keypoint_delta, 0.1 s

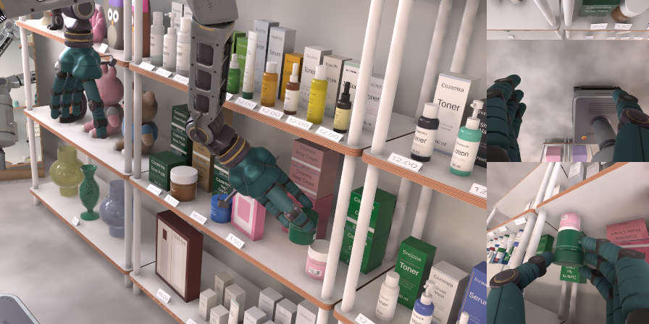R 197 626 1182, 73 68 6, -20 13 97, 68, tips 0 -47 231, 37 41 234, 0 49 235, -37 38 234. L -465 544 1570, 0 100 0, 69 0 -73, 202, tips 0 120 232, 37 -117 235, 0 -117 235, -37 -117 235. Camera 798, 3 38 92, 100 -8 0

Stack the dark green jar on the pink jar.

R534505510494500500512496473t500513497i500495498m500486496r500496499 L500500500500500500499500500i500500500m500500500r500500500
